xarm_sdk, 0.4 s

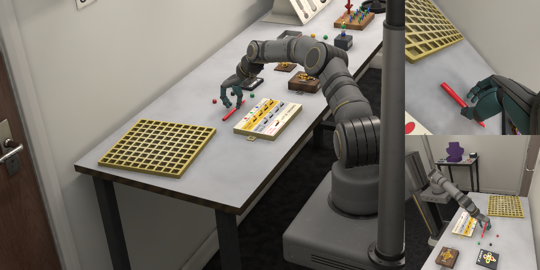R 587 -341 875, 0 -2 -100, 100 -3 0, 20, tips 13 23 105, 18 55 105, 3 56 105. Base. Camera -373 1238 1844, 49 -71 -50, -85 -51 -11
arm.set_servo_cartesian([586.8, -340.7, 874.7, -179.8, 1.4, 88.0])
arm.set_gripper_position(208)
arm.move_thumb(12.7, 23.2, 104.8)
arm.move_index(18.2, 55.4, 105.1)
arm.move_middle(3.0, 55.6, 105.3)
base.move(0.0, 0.0, 0.0)

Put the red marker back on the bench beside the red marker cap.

arm.set_servo_cartesian([559.6, -308.6, 960.6, -180.2, 1.1, 88.0])
arm.move_thumb(12.6, 23.3, 104.8)
arm.move_index(18.2, 55.5, 105.0)
arm.move_middle(3.1, 55.9, 104.6)
base.move(0.0, -0.1, 0.0)
